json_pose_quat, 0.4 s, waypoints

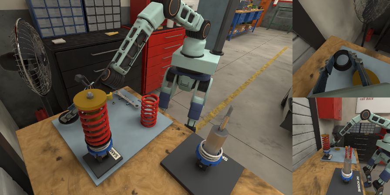R 703 -352 82, 34 -66 -67, -89 -45 -1, 56. Base. Camera 993 166 552, -73 -35 -59, -47 88 5
{"arm": {"position": [0.703, -0.352, 0.082], "rotation": [0.208, 0.777, -0.481, 0.349], "gripper": 0.056}, "base": [0.000, 0.000, 0.000]}

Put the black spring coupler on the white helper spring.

{"arm": {"position": [0.659, -0.221, 0.166], "rotation": [0.170, 0.825, -0.395, 0.367], "gripper": 0.047}}
